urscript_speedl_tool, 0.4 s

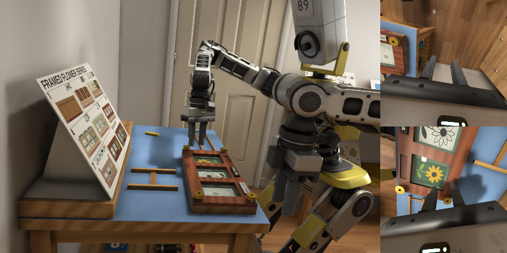R 54 319 895, 3 99 -10, -82 -3 -57, 31. L 212 282 487, 0 100 0, 11 0 -99, 36. Base. Camera 403, 3 28 96, 99 -10 0

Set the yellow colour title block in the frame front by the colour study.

speedl(in_tool([-0.241, -0.010, -0.021, 0.04, -0.06, -0.48]), a=5) # right
rq_move(184) # right
speedl(in_tool([0.000, 0.000, 0.000, 0.00, 0.00, 0.00]), a=5) # left
rq_move(172) # left
set_base([0.000, 0.000, 0.000])
